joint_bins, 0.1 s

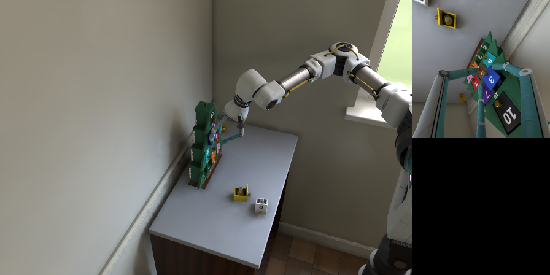R joints 98 52 -98 113 72 -75 65, 656 -230 992, 37 -1 -93, 93 -2 37, 47, tips 0 -16 200, 32 19 200, -32 18 200. Torso joints 362. Base. Camera 294 797 1912, 29 -71 -64, -93 -37 -1

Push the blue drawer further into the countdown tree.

127 132 128 130 127 129 126 68 128 128 128 128 128 128 128 128 128 128 128 128 128
